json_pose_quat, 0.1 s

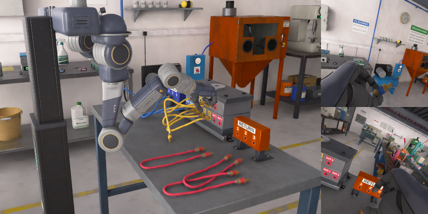R 432 -261 1078, 37 20 -91, 92 -17 35, 20, tips 15 22 125, 15 71 126, 6 43 74, -10 40 66, -21 40 59. L 360 587 1299, 83 19 -52, -1 -94 -35, 5, tips 16 -32 124, 16 -58 126, 6 -45 62, -10 -43 55, -22 -42 51. Base. Camera -255 -1199 1445, 44 84 -31, 89 -46 0
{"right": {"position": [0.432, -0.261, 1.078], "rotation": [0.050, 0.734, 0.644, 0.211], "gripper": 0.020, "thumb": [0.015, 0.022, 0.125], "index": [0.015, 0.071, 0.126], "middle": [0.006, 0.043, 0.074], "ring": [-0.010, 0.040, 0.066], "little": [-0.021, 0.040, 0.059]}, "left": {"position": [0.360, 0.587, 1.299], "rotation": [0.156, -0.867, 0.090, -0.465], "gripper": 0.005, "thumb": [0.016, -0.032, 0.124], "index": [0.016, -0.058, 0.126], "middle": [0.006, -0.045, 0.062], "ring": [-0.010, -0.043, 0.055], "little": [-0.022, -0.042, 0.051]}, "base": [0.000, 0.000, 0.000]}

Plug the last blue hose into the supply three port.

{"right": {"thumb": [0.014, 0.023, 0.124]}, "left": {"position": [0.357, 0.586, 1.316], "gripper": 0.000, "thumb": [0.020, -0.056, 0.115], "index": [0.020, -0.036, 0.116], "ring": [-0.010, -0.044, 0.055], "little": [-0.021, -0.041, 0.051]}}
